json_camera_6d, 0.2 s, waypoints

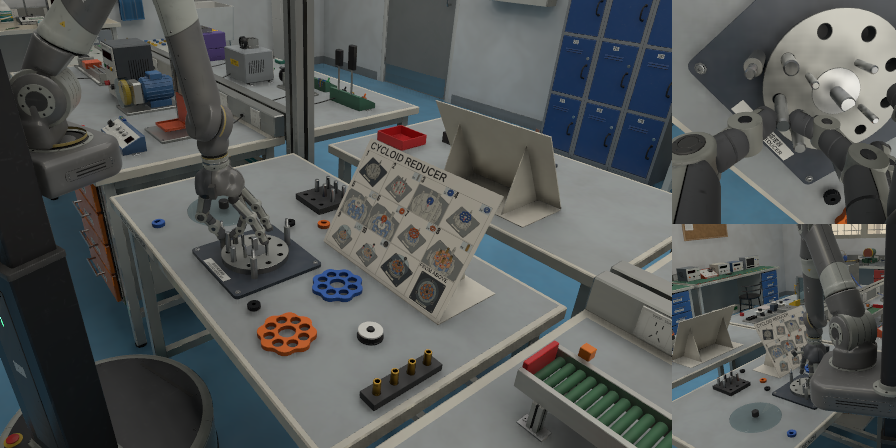R -265 17 1270, 4 86 51, 100 0 -7, 8, tips 0 -18 175, 30 95 176, 0 14 178, -30 95 176. Base. Camera 722, 2 -87 -48
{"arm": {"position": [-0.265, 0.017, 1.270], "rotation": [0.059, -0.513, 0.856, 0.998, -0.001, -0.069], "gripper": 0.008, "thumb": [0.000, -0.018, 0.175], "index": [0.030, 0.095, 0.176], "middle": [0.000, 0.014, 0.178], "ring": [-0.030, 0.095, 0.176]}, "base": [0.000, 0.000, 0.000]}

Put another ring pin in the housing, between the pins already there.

{"arm": {"position": [-0.266, 0.020, 1.272], "rotation": [0.058, -0.514, 0.856, 0.998, -0.002, -0.069], "gripper": 0.000, "thumb": [0.000, -0.006, 0.171], "index": [0.030, 0.095, 0.176], "middle": [0.000, -0.003, 0.170], "ring": [-0.030, 0.095, 0.176]}, "base": [0.000, 0.000, 0.000]}
